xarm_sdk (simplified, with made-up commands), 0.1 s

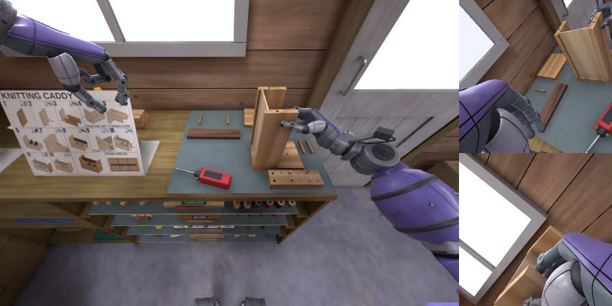R 503 -151 243, 5 100 0, 99 -5 9, 10, tips 16 34 123, 25 59 126, 6 58 126, -10 43 55. L 443 242 334, 0 0 -100, -82 58 0, 24, tips 15 -27 124, 24 -66 125, 7 -67 125, -10 -40 66. Base. Head 0 49. Camera 161 0 501, 66 0 -75, 0 -100 0
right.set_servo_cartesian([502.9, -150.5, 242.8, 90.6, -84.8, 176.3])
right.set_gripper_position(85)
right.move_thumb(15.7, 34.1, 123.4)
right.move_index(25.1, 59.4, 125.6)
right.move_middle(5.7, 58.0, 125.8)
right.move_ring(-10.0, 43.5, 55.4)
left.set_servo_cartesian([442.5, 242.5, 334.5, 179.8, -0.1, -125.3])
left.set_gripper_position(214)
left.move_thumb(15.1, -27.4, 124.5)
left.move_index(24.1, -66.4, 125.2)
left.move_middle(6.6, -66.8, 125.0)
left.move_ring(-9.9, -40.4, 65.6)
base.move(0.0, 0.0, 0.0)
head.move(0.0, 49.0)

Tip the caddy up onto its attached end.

right.set_servo_cartesian([502.4, -150.2, 243.2, 90.2, -84.4, 176.8])
right.set_gripper_position(0)
right.move_thumb(13.7, 63.0, 109.9)
right.move_index(21.4, 43.3, 118.6)
right.move_middle(5.4, 44.0, 118.7)
left.set_servo_cartesian([442.4, 242.5, 334.6, 179.9, -0.1, -125.3])
left.set_gripper_position(217)
left.move_thumb(15.1, -27.7, 124.5)
left.move_index(24.1, -66.4, 125.1)
left.move_ring(-9.9, -40.4, 65.7)
base.move(0.1, -0.2, 0.0)
head.move(-0.1, 48.8)
